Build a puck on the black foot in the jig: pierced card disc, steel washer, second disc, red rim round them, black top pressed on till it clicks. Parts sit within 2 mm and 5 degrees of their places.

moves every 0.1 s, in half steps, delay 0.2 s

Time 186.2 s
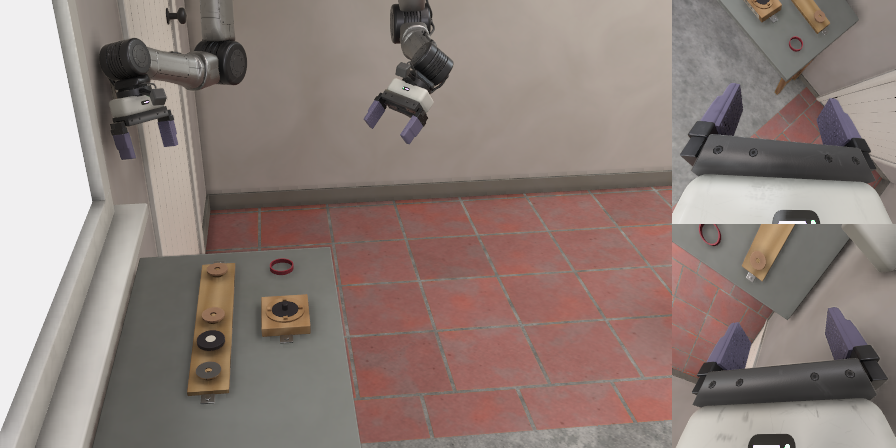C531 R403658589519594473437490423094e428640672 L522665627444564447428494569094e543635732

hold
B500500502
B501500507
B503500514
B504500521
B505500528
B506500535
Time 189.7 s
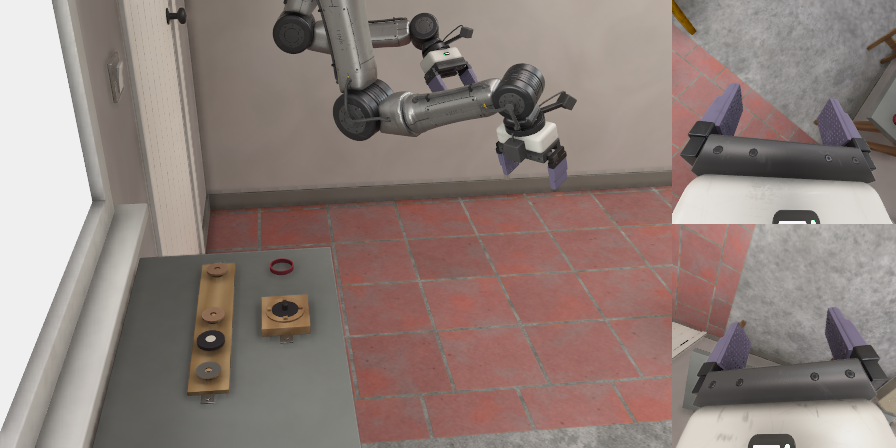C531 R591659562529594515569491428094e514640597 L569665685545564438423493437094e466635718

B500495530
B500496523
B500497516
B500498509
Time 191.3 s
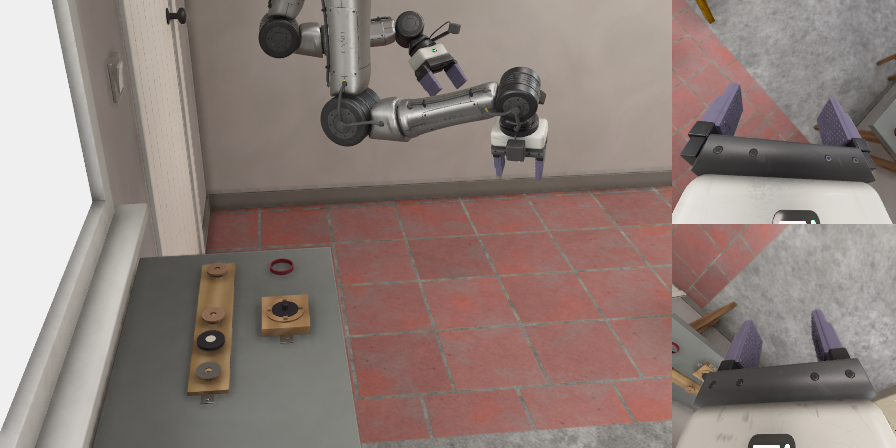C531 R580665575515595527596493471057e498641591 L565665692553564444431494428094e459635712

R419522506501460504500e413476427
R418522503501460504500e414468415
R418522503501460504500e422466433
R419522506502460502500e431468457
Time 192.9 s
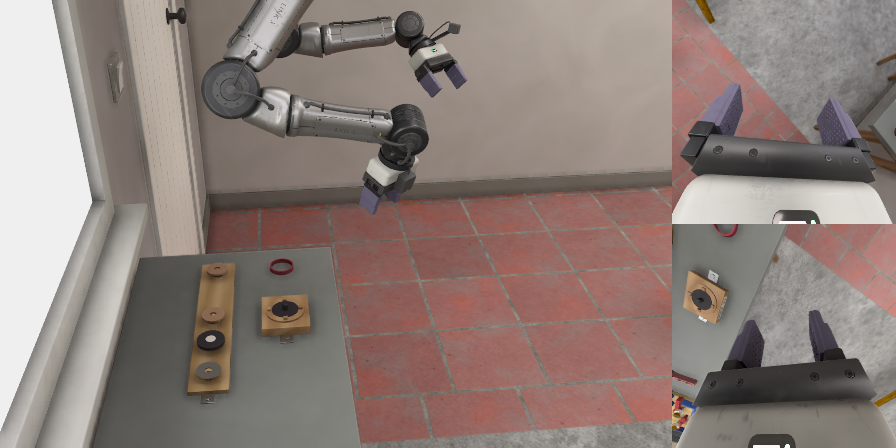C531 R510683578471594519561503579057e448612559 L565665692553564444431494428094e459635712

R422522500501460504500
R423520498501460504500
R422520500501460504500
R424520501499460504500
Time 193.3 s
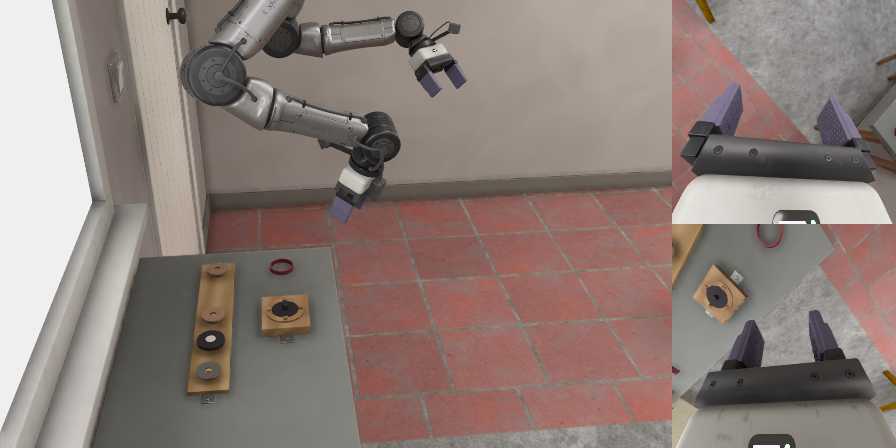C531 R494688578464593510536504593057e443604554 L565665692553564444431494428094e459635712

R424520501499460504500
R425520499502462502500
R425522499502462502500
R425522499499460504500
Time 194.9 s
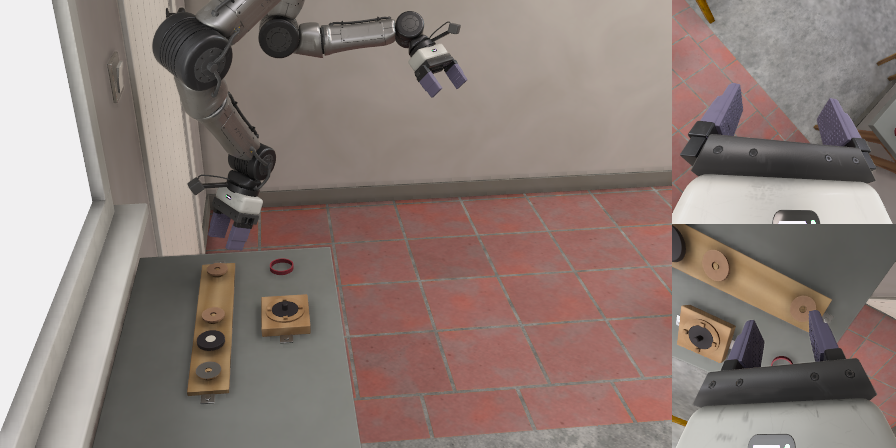C531 R434707577468589468431501572057e440597549 L565665692553564444431494428094e459635712

R487532501
R498516500500498502500
R498504498
R500502500500500500500
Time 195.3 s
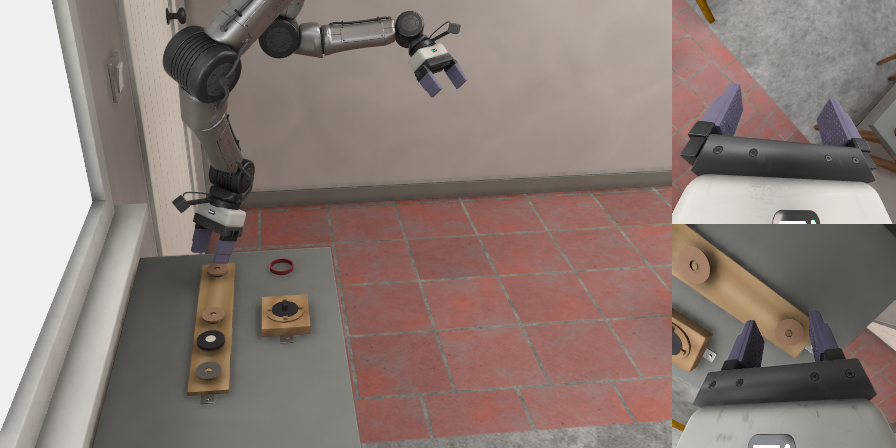C531 R429714578471589465423500564057e441602553 L565665692553564444431494428094e459635712

hold
hold
hold
R502508500
R502516502
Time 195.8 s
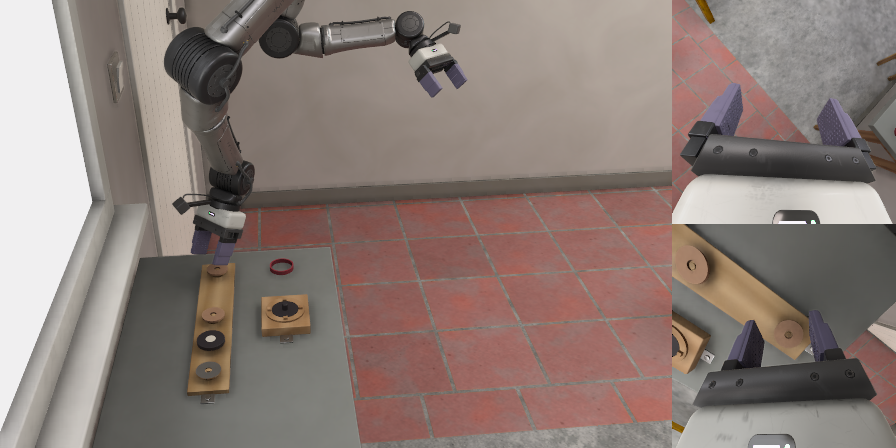C531 R429715578471589465423500564057e441602553 L565665692553564444431494428094e459635712

R503526507
R503530507
R501526504
R500518500
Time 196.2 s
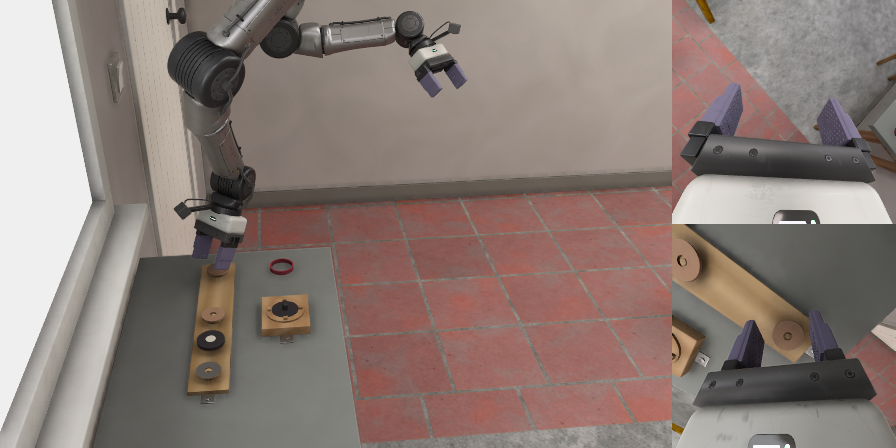C531 R429719579471589465423500564057e442606556 L565665692553564444431494428094e459635712

R500508500
hold
hold
R500500500500500500485
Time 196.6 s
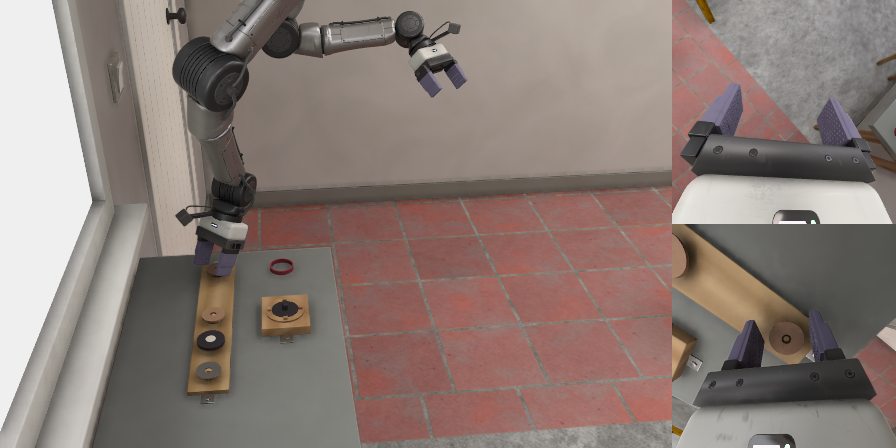C531 R429722579471589465423500564057e443608558 L565665692553564444431494428094e459635712

hold
hold
hold
hold
hold
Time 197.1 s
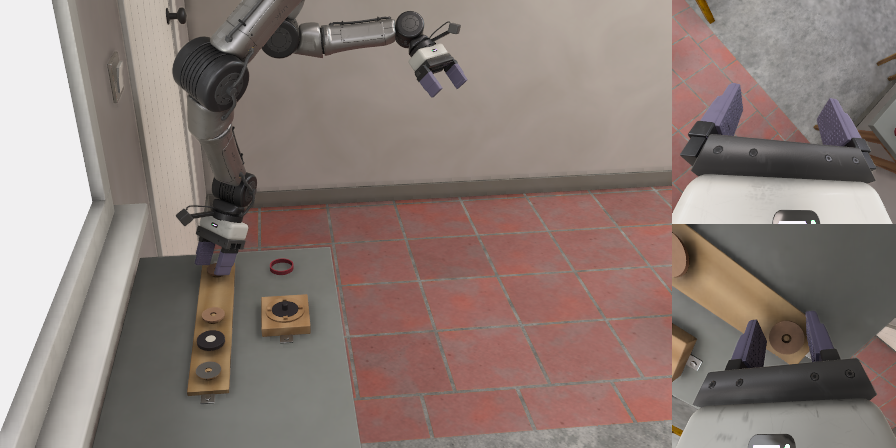C531 R429722579471589465423500564043e443608558 L565665692553564444431494428094e459635712

hold
hold
R500488500
R503474496
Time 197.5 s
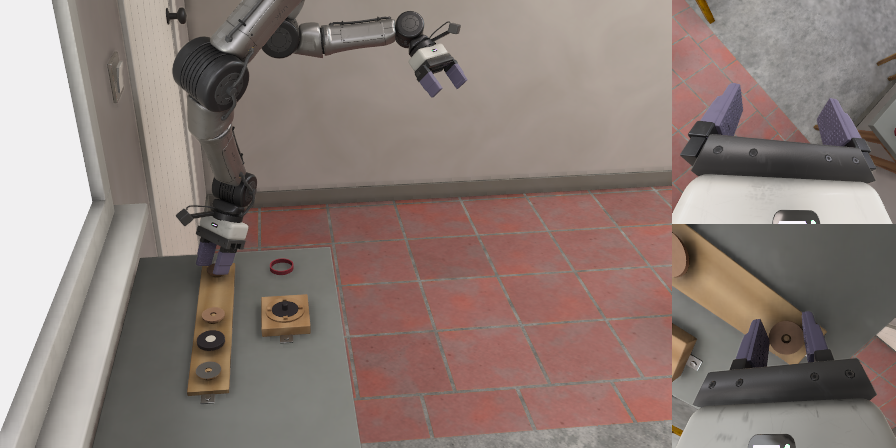C531 R429722579471589465423500564043e443608558 L565665692553564444431494428094e459635712

R513460484
R529454469
R551464451
R564480438
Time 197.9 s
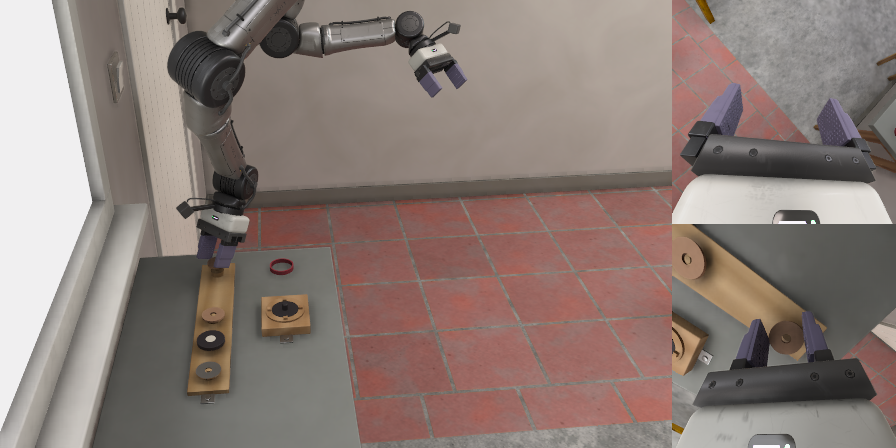C531 R432714576471589465423500564043e442602551 L565665692553564444431494428094e459635712

R575494432
R576498430
R574500430
R574502430
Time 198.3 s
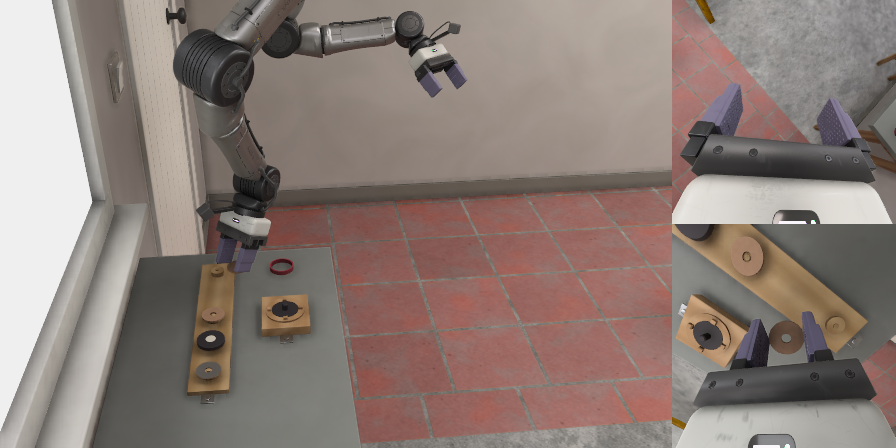C531 R447712562471589465423500564043e450599540 L565665692553564444431494428094e459635712

R576504430
R573506431
R558512445
R541520460
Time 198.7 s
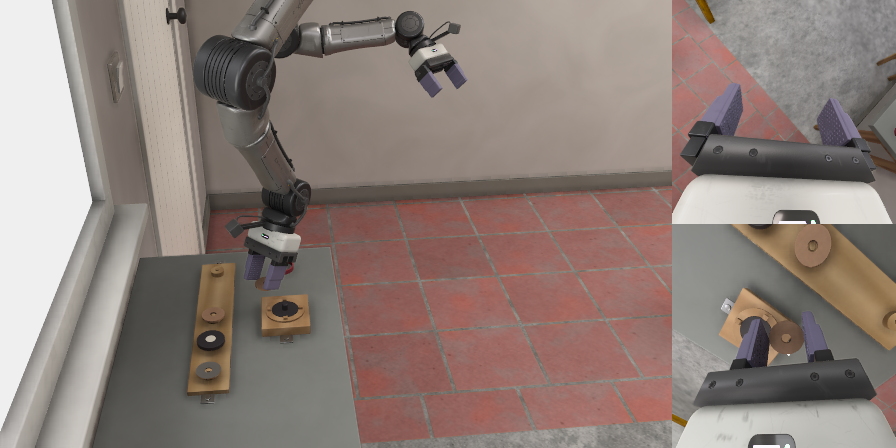C531 R462712548471589465423500564043e460598531 L565665692553564444431494428094e459635712

R521518480
R507510493
R500504500
hold
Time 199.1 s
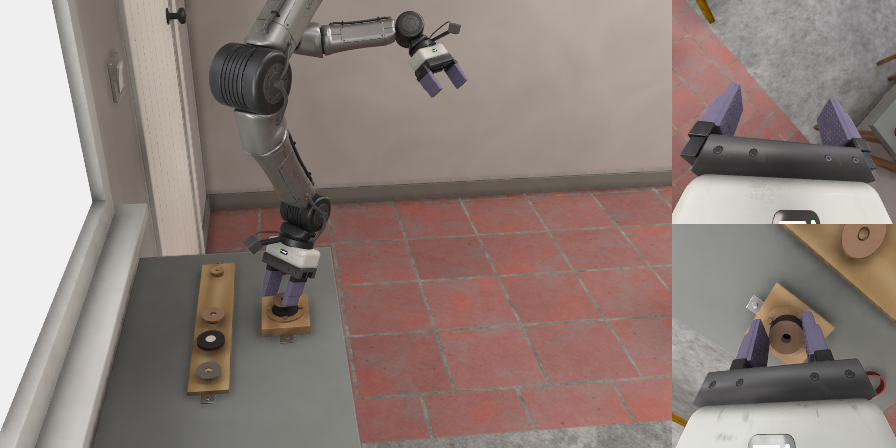C531 R468716542471589465423500564043e464600529 L565665692553564444431494428094e459635712

hold
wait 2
R500506500
R500512500
R500516500
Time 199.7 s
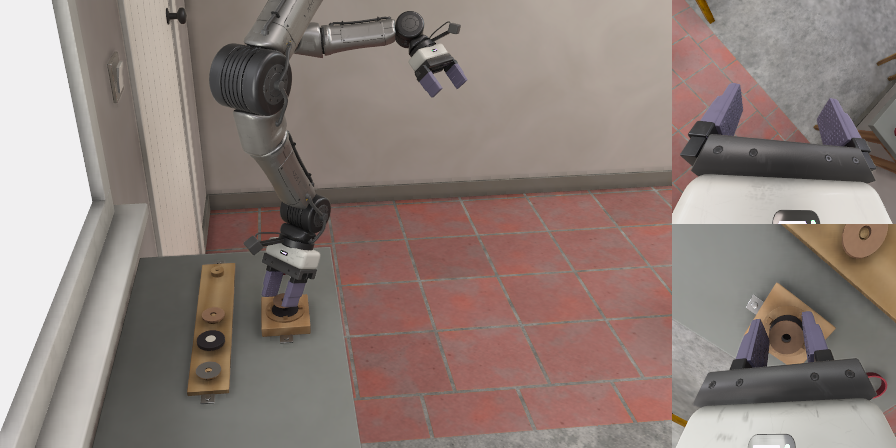C531 R468716542471589465423500564043e464600530 L565665692553564444431494428094e459635712

R500516500
R500514500
R500512500500500500509
R500508500
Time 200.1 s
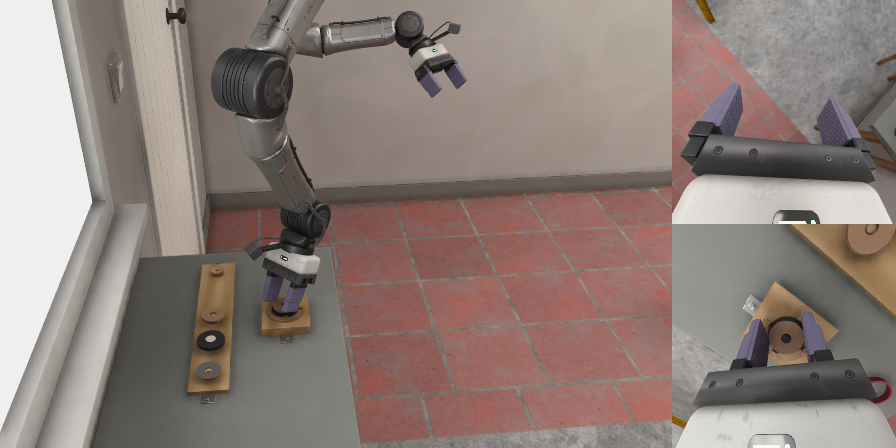C531 R468720542471589465423500564043e464603532 L565665692553564444431494428094e459635712

hold
hold
hold
hold
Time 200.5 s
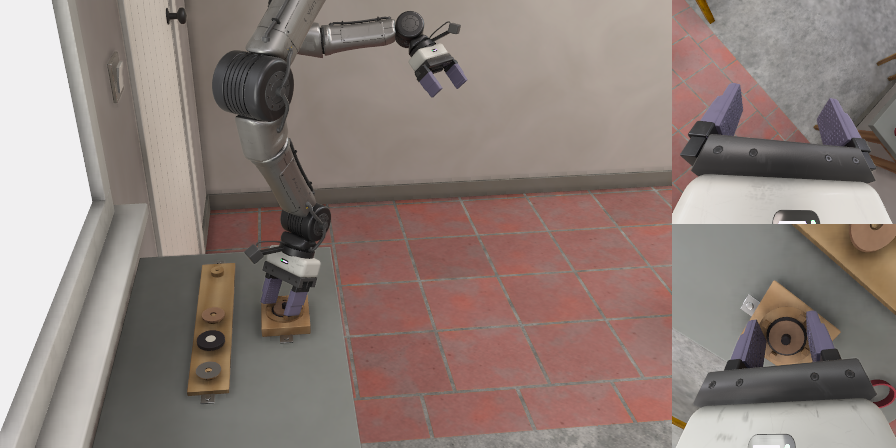C531 R468720542471589465423500564052e464604532 L565665692553564444431494428094e459635712

R500486500
R497474495500500500505
R484464478
R470464457498500502500
R452472435
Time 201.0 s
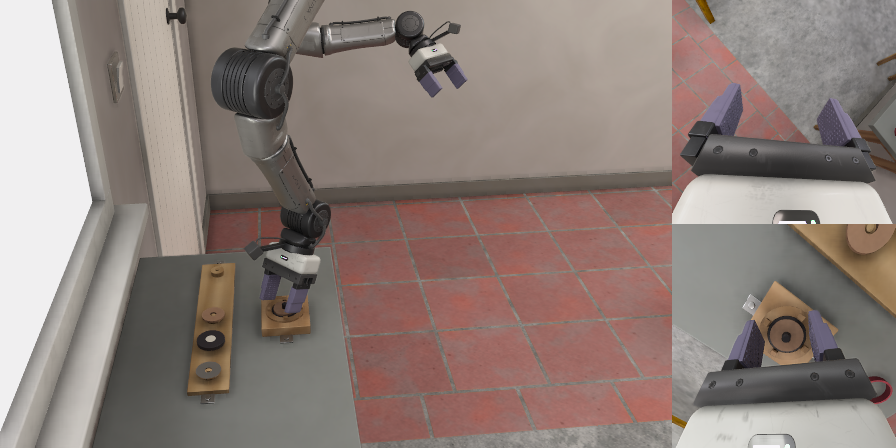C531 R467716541471589465423500564057e463600529 L565665692553564444431494428094e459635712

R444486423498500502500
R440496416498500502500
R438500416495500503500
R438498416
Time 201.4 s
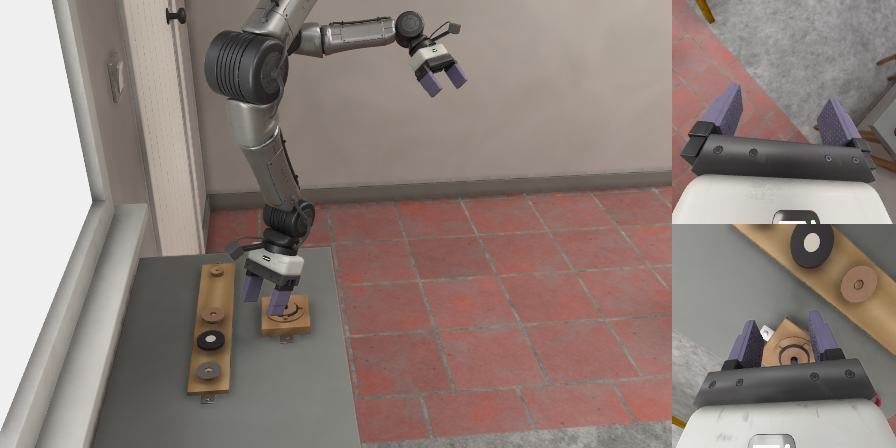C531 R457712528470588464423500564057e463592525 L565665692553564444431494428094e459635712

R438498416497500504500
R440502416497500504500
R444510423
R458520444498502502500
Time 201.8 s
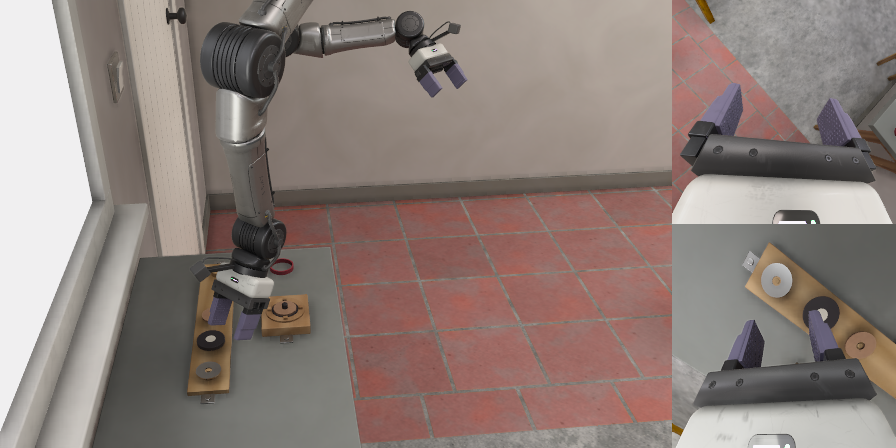C531 R444712510468587462423500564057e462591524 L565665692553564444431494428094e459635712

R474528466
R491522486498500500500
hold
R500500500
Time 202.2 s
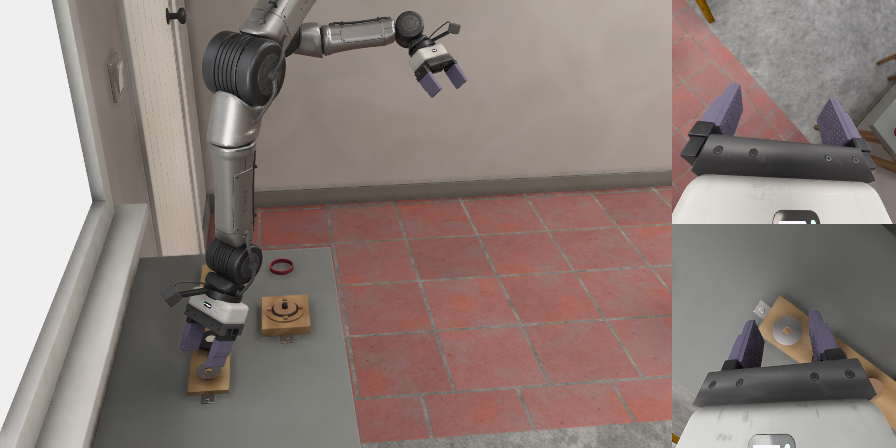C531 R436717499467586461423500564057e462597528 L565665692553564444431494428094e459635712

hold
hold
hold
hold
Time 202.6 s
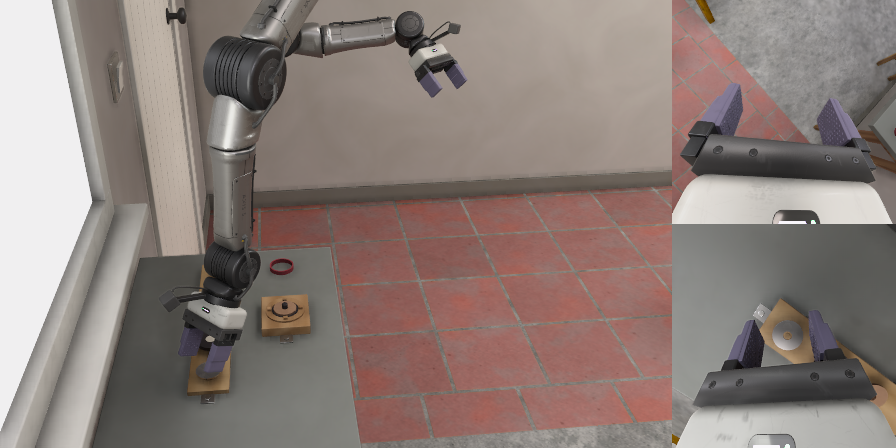C531 R436717499467586460423500564057e462597528 L565665692553564444431494428094e459635712

R500510500
R500520500
R502524502
R502518502
R500510500
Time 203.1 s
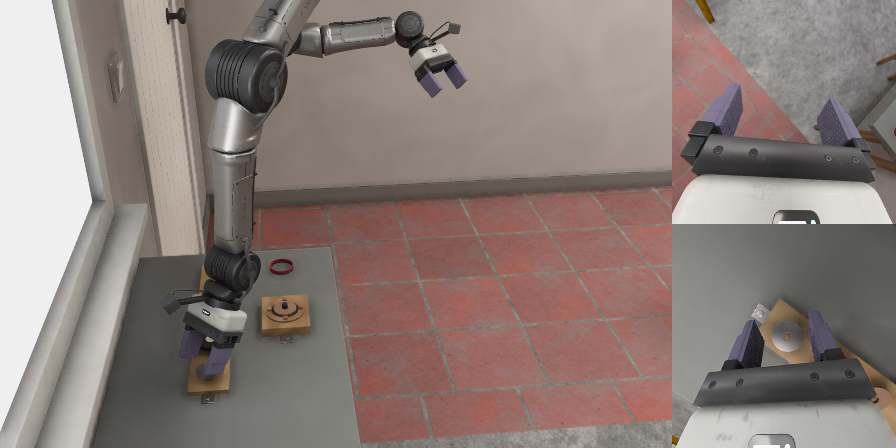C531 R436720499467586460423500564057e462601531 L565665692553564444431494428094e459635712

R500504500
hold
R500500500500500500485
hold
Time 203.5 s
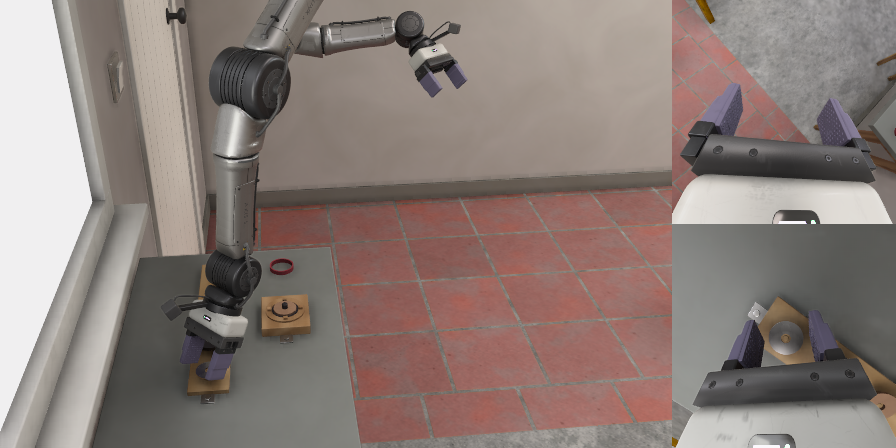C531 R437722499467586460423500564057e463602532 L565665692553564444431494428094e459635712

hold
hold
hold
hold
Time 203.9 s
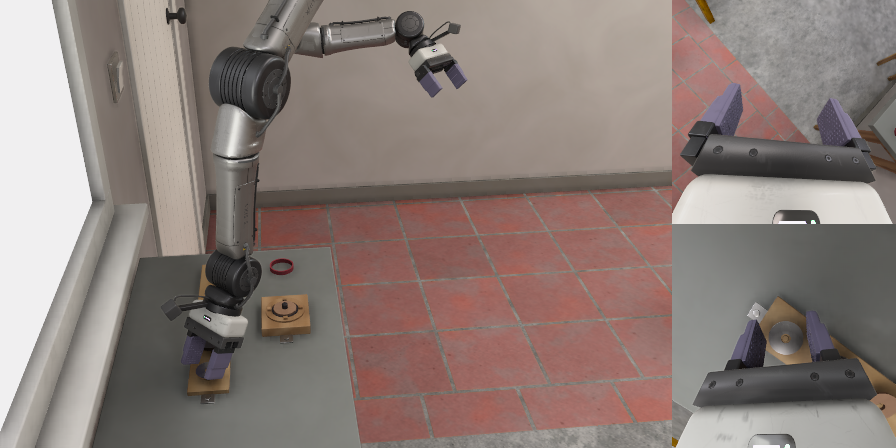C531 R436722499467586460423500564042e463602532 L565665692553564444431494428094e459635712

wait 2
R502488500
R504474503
R511458515
R524452534
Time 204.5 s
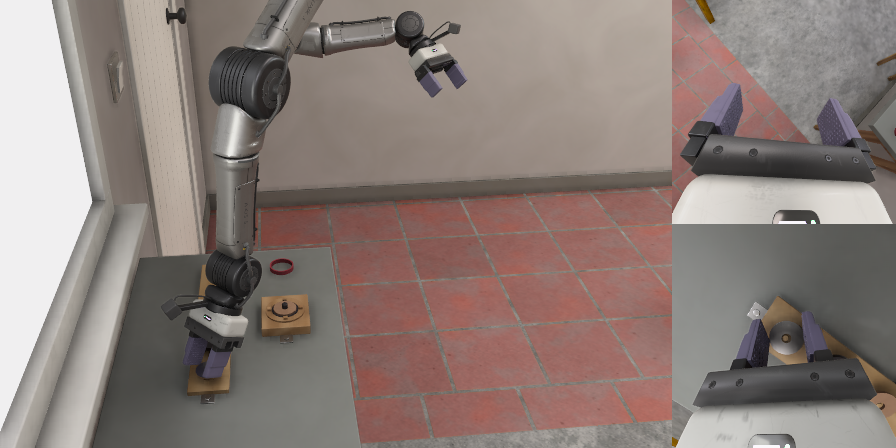C531 R437720500467586460423500564042e462599530 L565665692553564444431494428094e459635712

R541464558
R554482573
R561494582
R560500586e513510499
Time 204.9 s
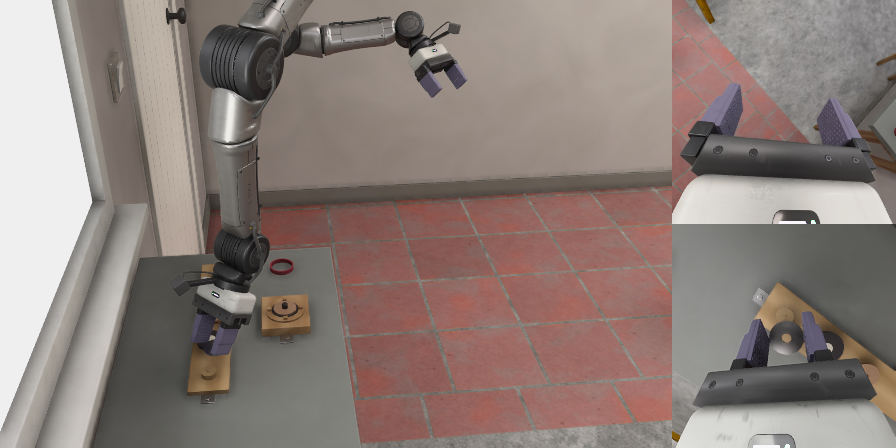C531 R443712508467586460423500564042e462591524 L565665692553564444431494428094e459635712

R560502586e513518505
R562502584e508524510
R560504584
R557508579
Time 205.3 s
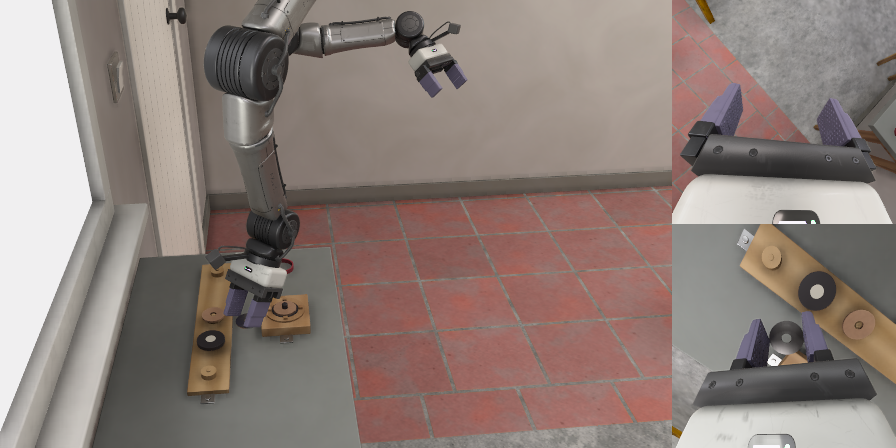C531 R457711528467586460423500564042e464593525 L565665692553564444431494428094e459635712

R546516565
R532522543
R514518521
R505510507
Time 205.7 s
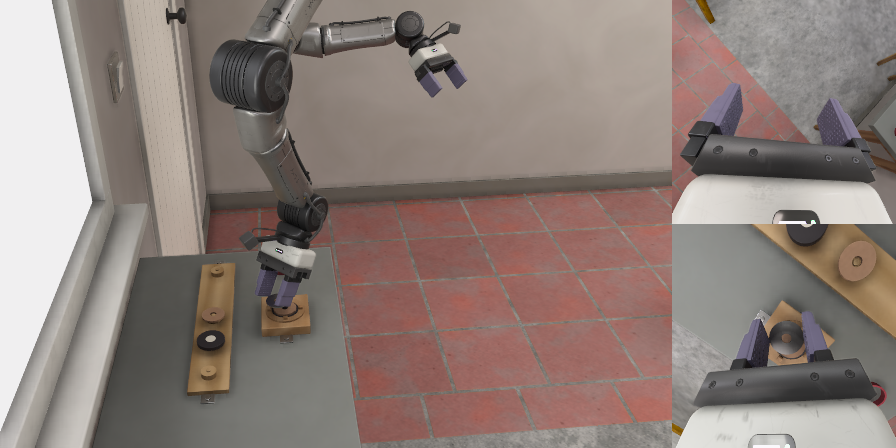C531 R466714541467586460423500564042e464601530 L566665692553564444431494428094e459635712

hold
hold
hold
R498506498
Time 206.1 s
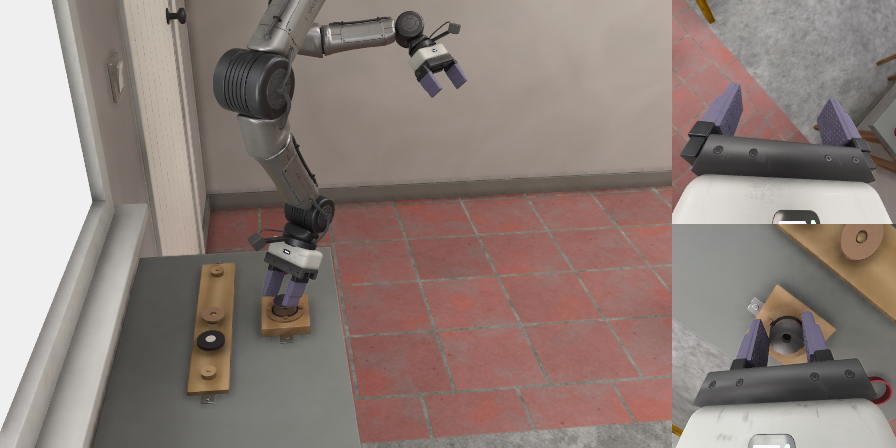C531 R468716542467586460423500564042e465602531 L565665692553564444431494428094e459635712

R500514498
R500518500
R500516502500500500509
hold
hold
